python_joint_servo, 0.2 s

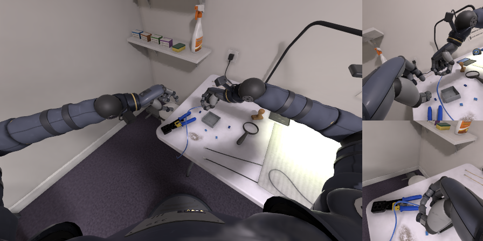R joints 63 61 -65 123 60 -56 72, 511 -143 921, -1 50 -87, 100 2 0, 0, tips 18 38 107, 19 51 108, 7 45 65, -10 42 57, -22 41 52. L joints 75 51 -84 123 49 -16 49, 476 -11 982, 14 -66 -74, -55 57 -61, 14, tips 15 -27 125, 15 -67 125, 6 -43 75, -10 -40 66, -22 -39 60. Torso joints 614. Base. Head -6 52. Camera 125 -8 1319, 62 -6 -78, -10 -100 0
right.servo_j([1.103, 1.067, -1.126, 2.144, 1.047, -0.982, 1.261])
right.gripper.move(0.000)
right.move_thumb(0.018, 0.038, 0.107)
right.move_index(0.019, 0.051, 0.108)
right.move_middle(0.007, 0.045, 0.065)
right.move_ring(-0.010, 0.042, 0.057)
right.move_little(-0.022, 0.041, 0.052)
left.servo_j([1.309, 0.898, -1.458, 2.150, 0.850, -0.280, 0.847])
left.gripper.move(0.014)
left.move_thumb(0.015, -0.027, 0.125)
left.move_index(0.015, -0.067, 0.125)
left.move_middle(0.006, -0.043, 0.075)
left.move_ring(-0.010, -0.040, 0.066)
left.move_little(-0.022, -0.039, 0.060)
torso.move(0.614)
base.move(0.000, 0.000, 0.000)
head.move(-0.099, 0.901)

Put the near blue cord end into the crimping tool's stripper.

right.servo_j([1.102, 1.068, -1.126, 2.144, 1.048, -0.981, 1.260])
right.move_thumb(0.019, 0.042, 0.104)
right.move_index(0.020, 0.047, 0.105)
right.move_middle(0.006, 0.045, 0.065)
right.move_little(-0.021, 0.041, 0.052)
left.servo_j([1.188, 0.829, -1.309, 2.146, 0.761, -0.448, 1.018])
left.move_thumb(0.014, -0.026, 0.124)
left.move_little(-0.021, -0.039, 0.060)
